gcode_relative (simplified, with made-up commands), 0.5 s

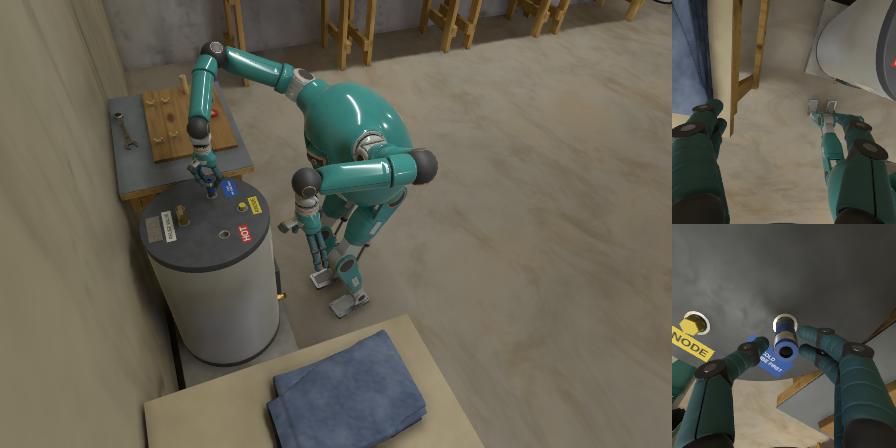R 516 -141 864, 1 0 -100, 58 -82 0, 32, tips 0 -25 146, 12 24 146, -12 24 147. L 424 428 1029, 0 0 -100, 0 -100 0, 126, tips 0 75 145, 12 -74 147, -12 -74 147. Base. Camera 819 1160 2001, -38 -57 -73, -85 52 3

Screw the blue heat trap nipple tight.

T1 G91 G1 X-0.7 Y-2.8 Z0.7 A-0.1 B0.0 C62.9 S32.5
